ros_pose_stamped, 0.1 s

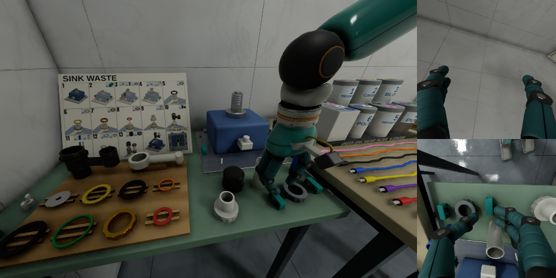R 313 -290 51, -2 -11 -99, 22 97 -11, 27, tips 0 -23 146, 12 21 147, -12 22 147. L 357 34 901, 91 40 -10, 0 -22 -97, 126, tips 0 75 145, 12 -74 147, -12 -74 147. Base. Head -27 29. Camera 186 -42 283, 78 -40 -48, -46 -89 0
right_pose: {position: {x: 0.3129, y: -0.2895, z: 0.0508}, orientation: {x: -0.113, y: -0.992, z: 0.056, w: 0.006}}
right_gripper: {position: 0.0268}
right_thumb: {thumb_x: 0.0000, thumb_y: -0.0226, thumb_z: 0.1456}
right_index: {index_x: 0.0115, index_y: 0.0210, index_z: 0.1468}
right_middle: {middle_x: -0.0115, middle_y: 0.0215, middle_z: 0.1468}
left_pose: {position: {x: 0.3570, y: 0.0340, z: 0.9014}, orientation: {x: -0.657, y: 0.340, z: -0.424, w: 0.522}}
left_gripper: {position: 0.1261}
left_thumb: {thumb_x: 0.0000, thumb_y: 0.0751, thumb_z: 0.1454}
left_index: {index_x: 0.0115, index_y: -0.0741, index_z: 0.1465}
left_middle: {middle_x: -0.0115, middle_y: -0.0741, middle_z: 0.1465}
base: {forward: 0.0000, left: 0.0000, turn_left: 0.000}
head: {pan: -0.474, tilt: 0.498}

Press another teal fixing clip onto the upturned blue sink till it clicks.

right_pose: {position: {x: 0.3127, y: -0.2898, z: 0.0506}, orientation: {x: -0.114, y: -0.992, z: 0.056, w: 0.006}}
right_gripper: {position: 0.0270}
right_thumb: {thumb_x: 0.0000, thumb_y: -0.0230, thumb_z: 0.1457}
right_index: {index_x: 0.0115, index_y: 0.0215, index_z: 0.1470}
right_middle: {middle_x: -0.0115, middle_y: 0.0214, middle_z: 0.1470}
left_pose: {position: {x: 0.3569, y: 0.0341, z: 0.9014}, orientation: {x: -0.657, y: 0.340, z: -0.424, w: 0.522}}
